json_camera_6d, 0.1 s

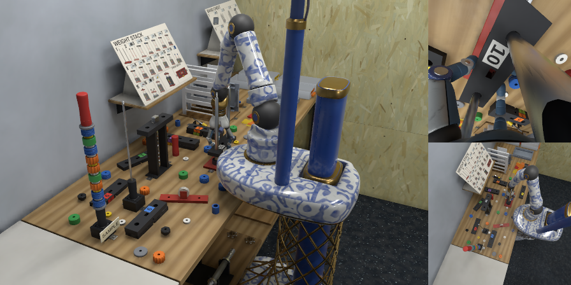R 23 7 1876, 0 88 47, -90 -20 38, 52, tips 0 -47 147, 19 17 145, -24 17 144. Base. Camera 955, 0 -89 -46
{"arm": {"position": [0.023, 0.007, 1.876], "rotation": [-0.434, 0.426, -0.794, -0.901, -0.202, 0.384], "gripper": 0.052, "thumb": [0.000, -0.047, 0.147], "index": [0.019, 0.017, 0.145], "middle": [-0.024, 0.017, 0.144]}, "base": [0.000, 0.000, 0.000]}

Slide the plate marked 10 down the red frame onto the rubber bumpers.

{"arm": {"position": [0.023, 0.024, 1.885], "rotation": [-0.435, 0.428, -0.792, -0.900, -0.202, 0.385], "gripper": 0.037, "thumb": [0.000, -0.012, 0.137], "index": [0.015, -0.006, 0.137], "middle": [-0.019, -0.002, 0.138]}, "base": [0.000, 0.000, 0.000]}
